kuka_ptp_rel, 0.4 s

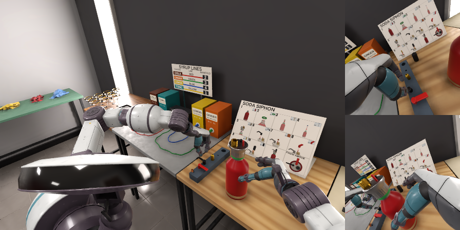R joints 118 66 -77 126 73 -31 91, 687 -70 1026, -1 87 -50, 100 1 0, 114, tips 21 -9 153, 30 125 155, 6 125 154. L joints 146 61 -100 123 70 -71 71, 709 206 967, 0 -9 -100, -100 -4 1, 9, tips 21 -37 153, 23 -79 154, 9 -54 93. Torso joints 285. Base. Camera 117 -340 1577, 55 72 -43, 76 -65 -11

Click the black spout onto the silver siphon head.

R: PTP_REL {A1 -1.83, A2 -3.60, A3 0.31, A4 0.73, A5 -9.07, A6 -0.81, A7 7.64}
R: GRIP(114.5)
L: PTP_REL {A1 -0.11, A2 -0.47, A3 -4.12, A4 1.38, A5 -4.35, A6 1.32, A7 4.43}
L: GRIP(9.9)
SET_torso({t1 -4.2})
